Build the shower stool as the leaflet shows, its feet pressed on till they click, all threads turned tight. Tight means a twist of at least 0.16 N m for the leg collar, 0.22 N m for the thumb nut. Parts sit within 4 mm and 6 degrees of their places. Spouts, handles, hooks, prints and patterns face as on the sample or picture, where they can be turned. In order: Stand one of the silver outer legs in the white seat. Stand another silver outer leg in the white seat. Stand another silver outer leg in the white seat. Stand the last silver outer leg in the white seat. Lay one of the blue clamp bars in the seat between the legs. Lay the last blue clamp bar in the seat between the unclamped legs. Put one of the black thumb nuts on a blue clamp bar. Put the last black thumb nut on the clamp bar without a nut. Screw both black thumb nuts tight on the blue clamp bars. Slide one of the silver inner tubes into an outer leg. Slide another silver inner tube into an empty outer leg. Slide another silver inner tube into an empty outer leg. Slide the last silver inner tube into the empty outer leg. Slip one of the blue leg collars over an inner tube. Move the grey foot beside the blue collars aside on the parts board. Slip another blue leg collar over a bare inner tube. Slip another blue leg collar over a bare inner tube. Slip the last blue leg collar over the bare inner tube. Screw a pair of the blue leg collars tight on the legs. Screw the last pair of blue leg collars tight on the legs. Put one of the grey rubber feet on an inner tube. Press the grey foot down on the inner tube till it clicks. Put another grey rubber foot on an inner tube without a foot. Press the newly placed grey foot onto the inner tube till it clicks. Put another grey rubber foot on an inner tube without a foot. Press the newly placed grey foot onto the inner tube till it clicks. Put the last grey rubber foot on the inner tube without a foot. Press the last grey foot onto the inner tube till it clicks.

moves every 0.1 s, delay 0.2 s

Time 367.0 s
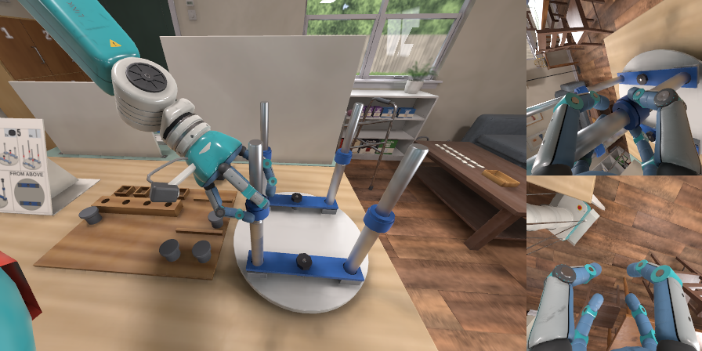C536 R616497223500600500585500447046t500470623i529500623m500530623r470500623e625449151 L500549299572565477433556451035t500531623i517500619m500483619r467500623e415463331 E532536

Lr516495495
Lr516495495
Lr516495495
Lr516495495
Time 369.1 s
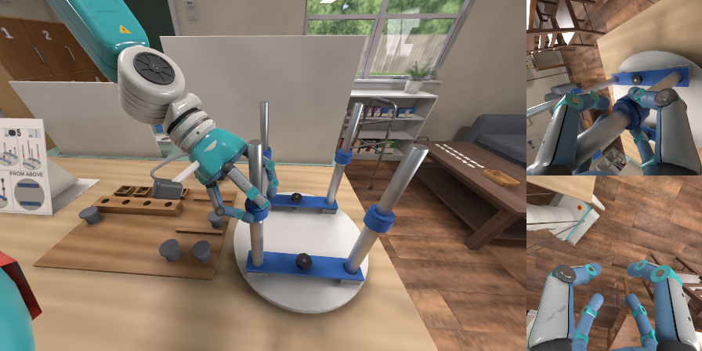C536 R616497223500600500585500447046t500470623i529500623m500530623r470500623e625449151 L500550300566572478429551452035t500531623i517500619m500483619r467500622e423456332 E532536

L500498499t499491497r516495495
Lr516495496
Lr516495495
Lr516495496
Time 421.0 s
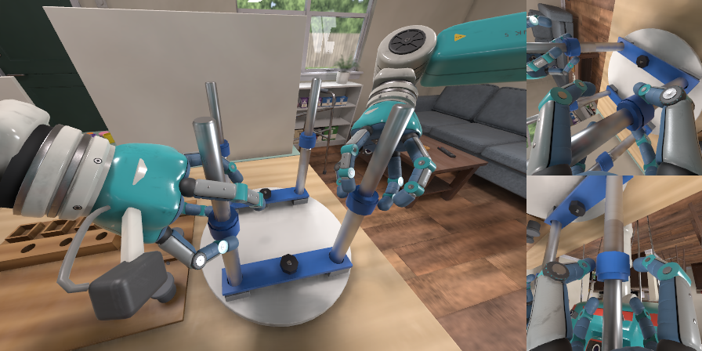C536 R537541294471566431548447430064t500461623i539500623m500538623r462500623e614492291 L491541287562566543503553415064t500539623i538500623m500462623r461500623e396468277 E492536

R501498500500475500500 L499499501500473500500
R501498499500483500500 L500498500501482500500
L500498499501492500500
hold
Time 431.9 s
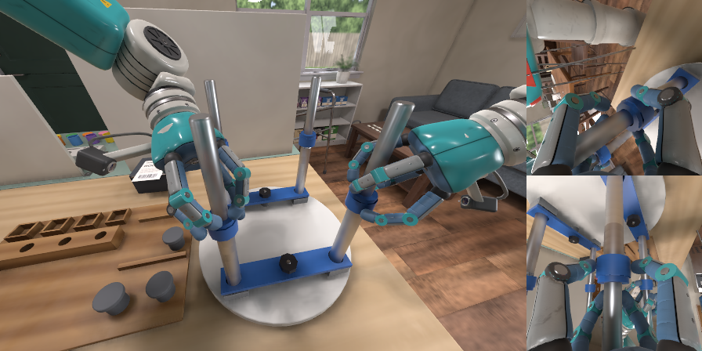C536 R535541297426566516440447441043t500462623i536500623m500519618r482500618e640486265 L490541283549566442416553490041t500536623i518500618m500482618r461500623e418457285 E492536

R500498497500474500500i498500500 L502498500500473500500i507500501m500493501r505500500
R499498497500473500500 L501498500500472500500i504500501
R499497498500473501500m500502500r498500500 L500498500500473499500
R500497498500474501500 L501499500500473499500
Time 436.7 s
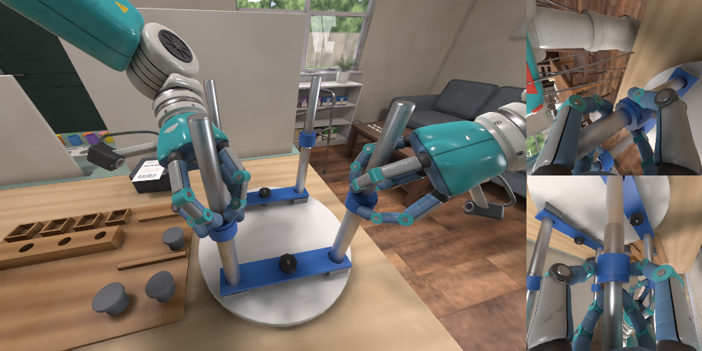C536 R534541298430566527431447451031t500467623i531500623m500512616r488500616e640492262 L489541283538566435415553504029t500531623i511500616m500489616r466500623e424459286 E492536

hold
hold
R500499500500499500500t500509497i488499496 L499498498t500492498r514499496
Rt500501500i499500500 L499498498500499501500t500499500r501500500
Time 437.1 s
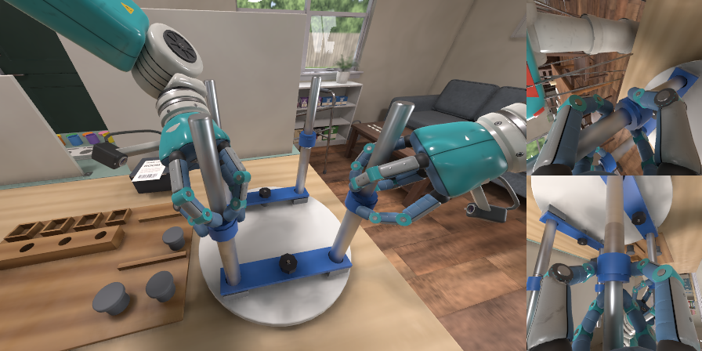C536 R535541298430566528431447452031t500467623i532500623m500512616r488500616e640492262 L489541283538566435416554505029t500531623i511500616m500489616r466500623e424459286 E492536

R500499500501498500500t500499500i501500500m500501500r499500500 L499499498500498501500t500501500i501500500m500499500r499500500
R500499499501496499500t500498500i502500500m500503500r497500500 L499499498500496500500t500502500i503500501m500497501r498500500
R500500498500488499500t500497500i503500500m500505501r495500501 L500499499499487500500t500503500i505500501m500495501r497500500
R500500498499479499500t500493500i507500500m500513503r487500503 L500499499499477500500t500507500i513500503m500487503r494500500
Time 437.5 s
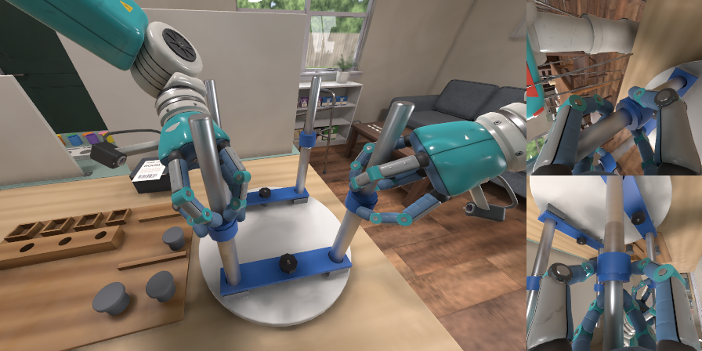C536 R535541298429565527432446450033t500465623i534500623m500512616r488500616e640492262 L489541283538566436415553504030t500532623i511500616m500489616r464500624e424459286 E492536

R500499499499476500500t500493500m500519505r481500505 L500499499500473500500t500507500i520500505m500481505r493500500
R500497500500476500500t500496500i503500500m500518505r482500505 L501499499500474500500t500503500i519500505m500481505r495500500
R501498498500476500500t500501500m500514504r486500504 L502498500500474500500i515500504m500485504r499500500
R500498497500474501500t500503500i499500500m500508502r491500502 L501498500500473500500i509500502m500491502r503500500
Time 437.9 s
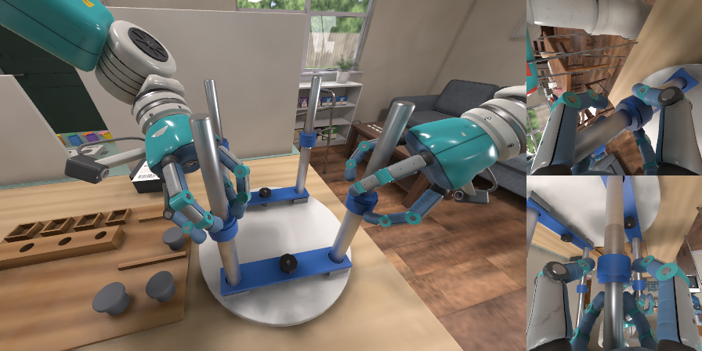C536 R535541297426566508445447435051t500459623i539500623m500523619r477500619e639482268 L490541284555566448418553481048t500539623i522500619m500478619r459500624e415457284 E492536

R499498497500473501500m500505501 L500499500500473500500m500495501r504500500
R499497497500473501500 L500499500500473499500i503500500
R500497498500474500500m500502500 L501499501500472499500m500498500
R501498498500474500500 L501498501500472500500
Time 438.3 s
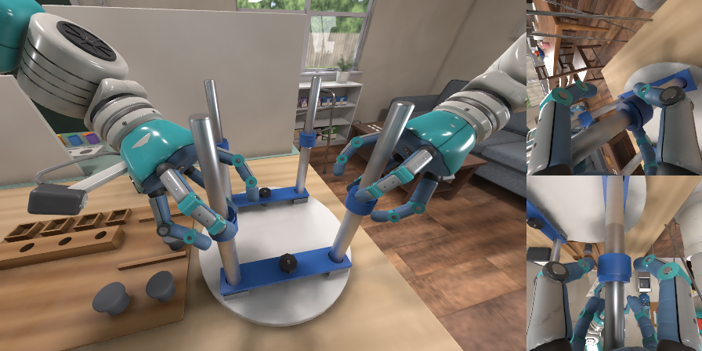C536 R535541296427566481473447420063t500460623i539500623m500537623r463500623e635484274 L490541285570566473431553450062t500539623i537500623m500463623r459500624e405455280 E492536

R501499499500474500500r499500500 L501498501500473500500
R500499499500474500500 L501499501501473500500
R500499498500474500500 L500499501501472500500
R501499498501474500500 L500498502500472500500e491524497
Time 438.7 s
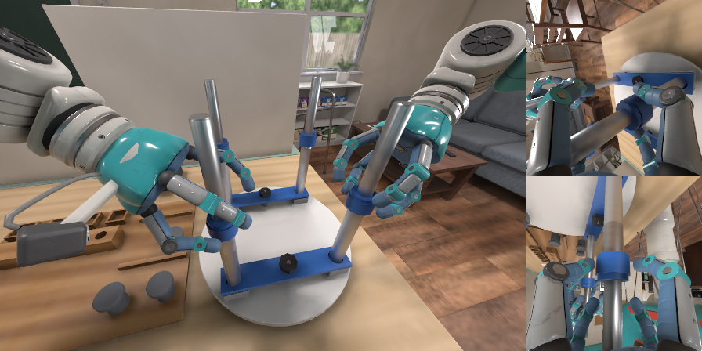C536 R535541295442565452510446416064t500461623i539500623m500539623r462500623e625489284 L491541286575566507461553425064t500539623i539500623m500461623r461500624e396459276 E492536

R502499499501474500500e486501511 L500499501500472499500e498526500
R501498499500474499500 L500499501500472499500
R500499499500474499500 L500498501500472500500
R500499499500474499500 L499499501500472500500
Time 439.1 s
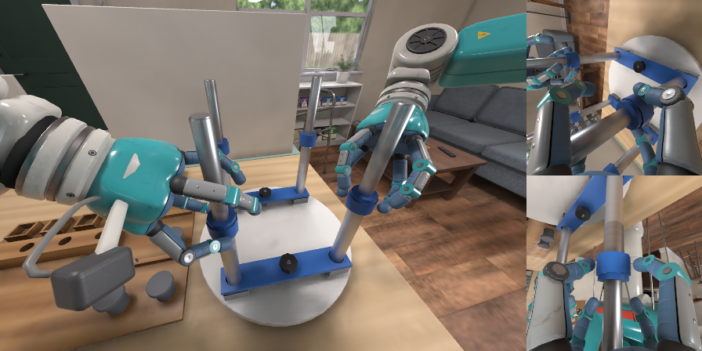C536 R536541294461566436537447424064t500461623i539500623m500539623r461500623e617491290 L490541287567566533490553416064t500539623i539500623m500461623r461500624e394467276 E492536

R501499499500475500500 L499499501500472500500e521531507
R502499499500475500500 L499499501500473500500
R501499500500483500500 L500499500501482500500
L500499500501492500500
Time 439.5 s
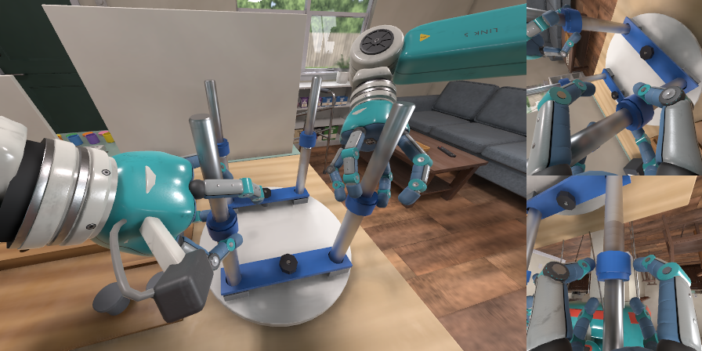C536 R537541294489566425563447443064t500461623i539500623m500539623r461500623e604491297 L490542288549566557524553419064t500539623i539500623m500461623r461500624e399480278 E492536

R500498499 L499498500
L500498499
Rt500503500i497500500m500498500r502500500 Lt500497500i498500500m500502500r503500499
R500499499t500511500i489500500m500489500r511500500 L500499499500501500500t500489500i489500500m500511500r512500499
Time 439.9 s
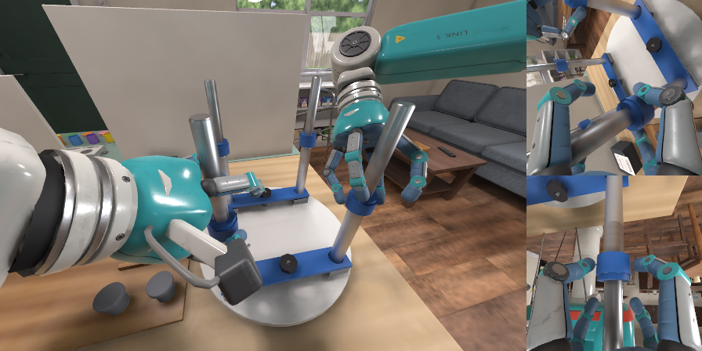C536 R538541294500565424571447454064t500461623i539500623m500539623r461500623e600491299 L489541288538566565537553424064t500539623i539500623m500461623r461500624e404486279 E492536

R500499498t500503499i495500499m500495499r505500499 L499499500t500497499i495500499m500505499r506500499e499495501
R500499498500501500500t500507498i489500497m500489497r511500498 L499499499500502500500t500494498i489500497m500511497r512500497
R500499498500503500500t500512496i483500494m500484494r515500495 L500498499501503500500t500489496i485500495m500515495r518500494
R500499498500511500500t500515495i481500493m500483494r517500494 L500498499501509500500t500486496i483500494m500517494r520500493
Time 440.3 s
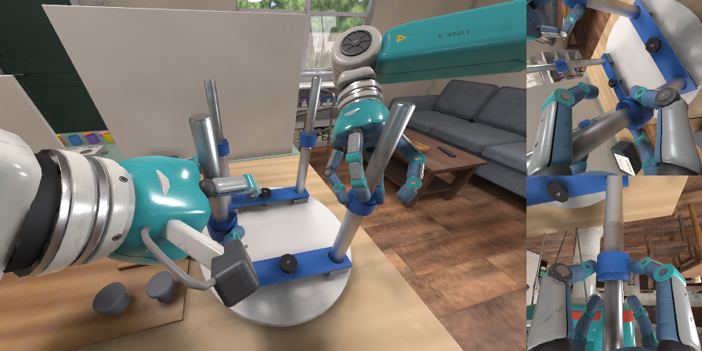C536 R537541294500566425571447453054t500464623i534500623m500532623r468500622e600491299 L489541288539566564537553424053t500534623i532500623m500468623r465500623e404484279 E492536

R499498498500521500500t500517495i479500493m500485495r515500494 L501497499501517501500t500484495i485500495m500515495r523500492
R499498498500527500500t500517495i479500493r509500497 L501497498501522501500t500484495i491500497
R499498498500528500500m500496499 L500497498501523500500i496500499m500504499e481472494
R499498498500528500500m500499500r501500500 L500497498500524500500i499500500
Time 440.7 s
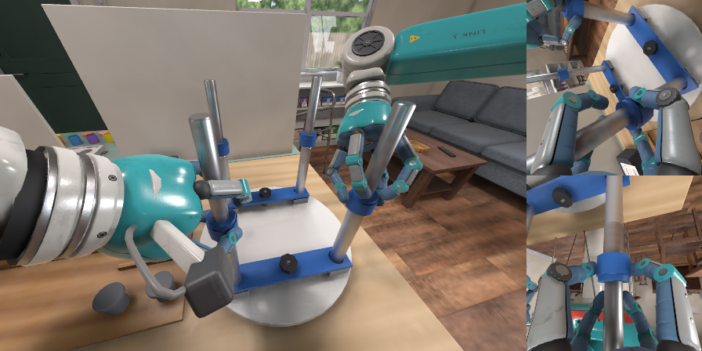C536 R537541294483566426559447439034t500467622i532500622m500514617r485500616e608491295 L490542288549566557523553419034t500532622i515500617m500485617r467500622e398479277 E492536

R499498499500529500500 L500497498500524501500
R500498499500529500500 L500497498501523501500
R500498499500529500500 L500497498501523500500
R499498499500529500500 L500497498500523500500
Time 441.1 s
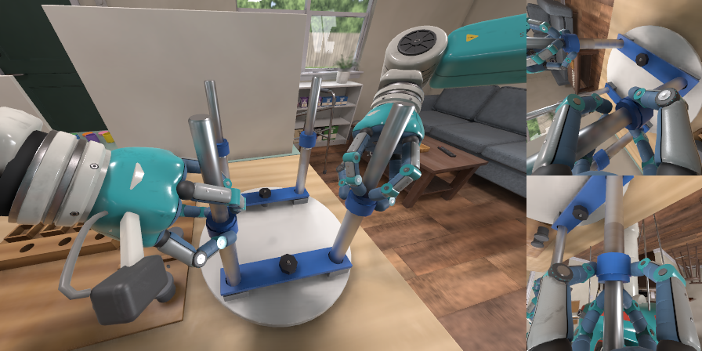C536 R536541294458566437533447422031t500467623i532500622m500512616r488500616e618491289 L490542287564566539498553415031t500532622i513500616m500487616r467500622e394471275 E492536

R499498499500529500500 L500497498500524501500
R500498499500528500500 L499498498500524501500
R500498499500527500500 L499498497500522501500
R499498499500519500500 L499498498500515501500
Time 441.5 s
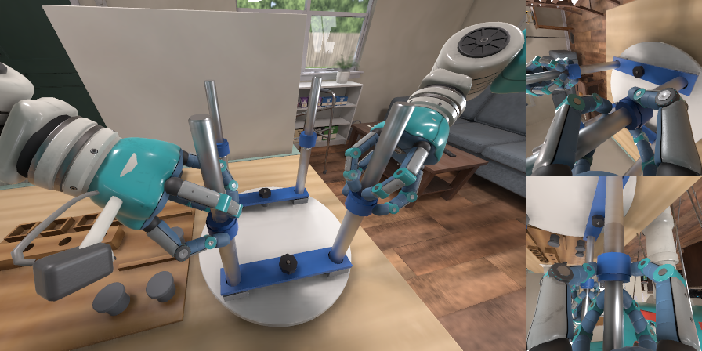C536 R535541295436566460497447415031t500467623i532500622m500512616r488500616e629488279 L491542286574566516469553421031t500532622i513500616m500487616r467500623e394462275 E492536

hold
L499498498500501500500
hold
R500498498501501500500 L499497498500501500500
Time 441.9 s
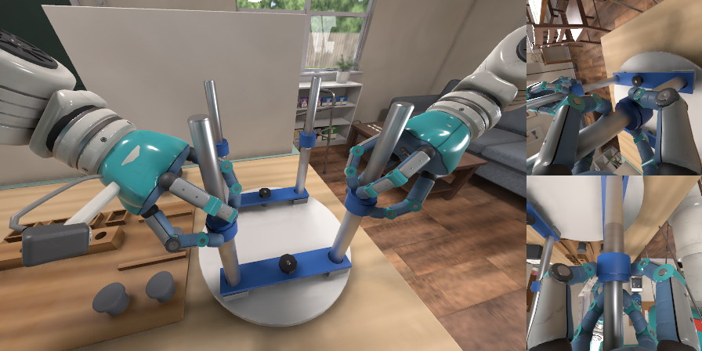C536 R534541296428566479475447419031t500467623i532500622m500512616r488500616e634485274 L490542286575566499453553430031t500532622i513500616m500487616r467500623e398457277 E492536

R500498499501507500500 L500498498500507500500
R500499499500514500500 L500498498500514500500
R500499500500518500500 L499498498500518501500
R500499500500519500500 L499498497500518501500
